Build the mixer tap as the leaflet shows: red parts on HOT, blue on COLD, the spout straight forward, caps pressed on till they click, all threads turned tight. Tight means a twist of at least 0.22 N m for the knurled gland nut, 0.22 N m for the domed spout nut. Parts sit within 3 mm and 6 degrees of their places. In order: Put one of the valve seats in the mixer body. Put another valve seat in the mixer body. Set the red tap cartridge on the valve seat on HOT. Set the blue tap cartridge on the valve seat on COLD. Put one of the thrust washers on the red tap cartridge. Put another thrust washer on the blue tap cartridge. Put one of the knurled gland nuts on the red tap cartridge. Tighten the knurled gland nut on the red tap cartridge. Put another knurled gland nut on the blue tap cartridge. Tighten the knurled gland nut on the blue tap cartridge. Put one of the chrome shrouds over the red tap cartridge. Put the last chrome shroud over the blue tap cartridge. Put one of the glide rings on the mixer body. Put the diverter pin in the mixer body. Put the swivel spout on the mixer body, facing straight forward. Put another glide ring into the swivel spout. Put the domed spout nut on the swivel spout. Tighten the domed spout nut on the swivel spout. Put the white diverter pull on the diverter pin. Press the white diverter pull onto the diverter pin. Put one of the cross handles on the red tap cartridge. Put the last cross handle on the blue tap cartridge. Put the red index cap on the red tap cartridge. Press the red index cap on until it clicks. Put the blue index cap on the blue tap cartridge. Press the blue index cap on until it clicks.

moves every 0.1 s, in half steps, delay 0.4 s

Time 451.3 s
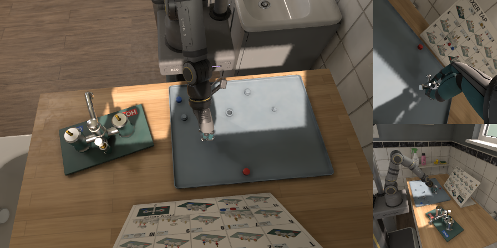C566 R506673319500600500511500401009t513525604i514555605m505537553e492572401

R381452492498528500500
R381452508500528500500
R386452525500528500500t502515495i501485495m500501500
R390452541500526500500
R394454554500526500500
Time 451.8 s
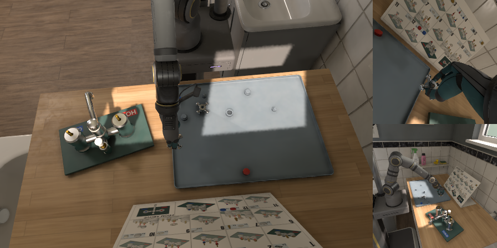C566 R481663312500600500490500401009t513525604i514555605m505537553e484572403

R398456561500526500500
R404460562502526500500
R411466560502526500500
R432486546502520500500
R457510527500514500500
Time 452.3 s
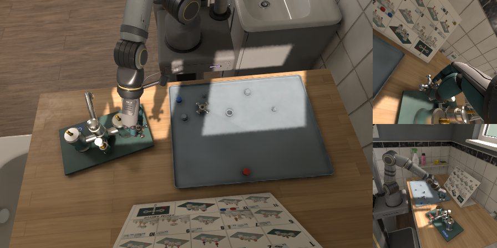C566 R456652321500600499469500405009t514525604i513555605m505538553e487570412

R481520512
hold
hold
hold
hold
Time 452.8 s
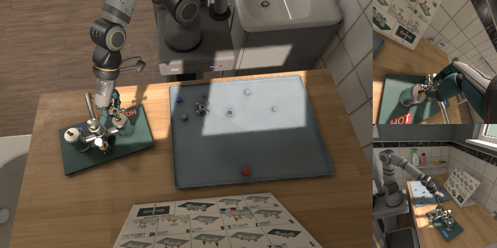C566 R443650330501600500457500410009t514525604i513555605m505538553e489569415

R498500498
R498504498
R498506498
R498510498
R498510498
R500512500
R500512500
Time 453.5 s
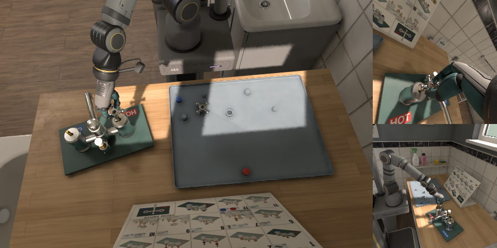C566 R442651330500600500456500410009t514525604i513555605m505538553e488569414

R500512500
R500512498
R500512498
R500512498
R500512500
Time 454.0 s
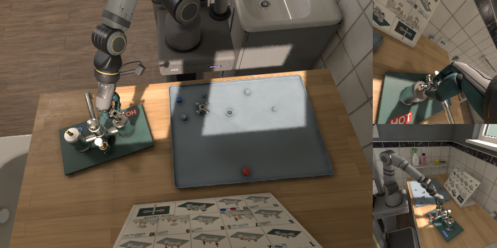C566 R442654330500600500456500410009t514525604i513555605m505538553e487569414

R500512500t500515496
R500512498
R498512498
R498512498
R500510500
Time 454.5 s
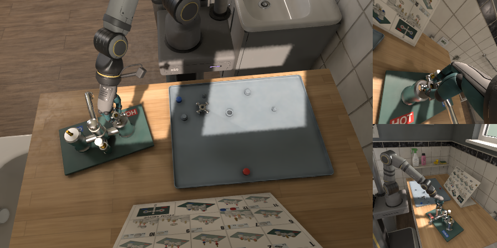C566 R442657330500600500456500410009t514525604i513555605m505538553e486570413

R500508500
R500506500
R500506498
R500506498
R500508498
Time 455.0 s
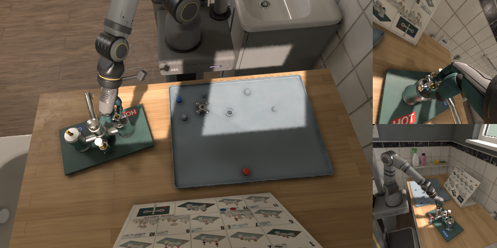C566 R442660330500600500456500410010t513525604i513555605m505538553e484570412

R498500500
hold
hold
R500500498
hold
